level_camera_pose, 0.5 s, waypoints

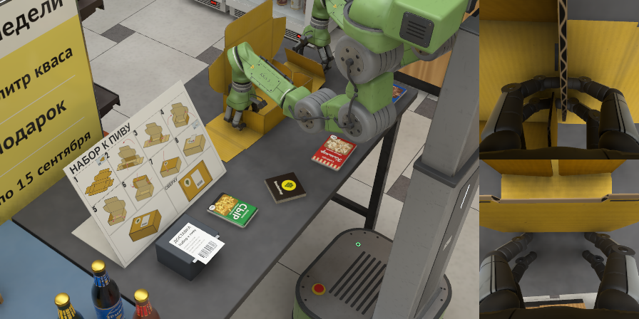R 245 1274 1758, -12 98 -14, -77 0 64, 80, tips 19 -48 146, 18 48 147, -18 48 147, -18 -48 146. L 10 1301 1488, -1 100 1, -65 1 -76, 0, tips 19 10 127, 18 -3 127, -18 -14 127, -18 0 127. Base. Camera 1298, 0 70 71, 100 0 0
R561819690488598486423500564080t500500500i500500500m500500500r500500500 L502825622499600501435501424000t500500500i500500500m500500500r500500500 B500500500

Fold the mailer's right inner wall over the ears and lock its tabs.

R557815685477593473423500564081i500501500 L503829621500600500435500424000t500494500i500508498m500505498r500494497
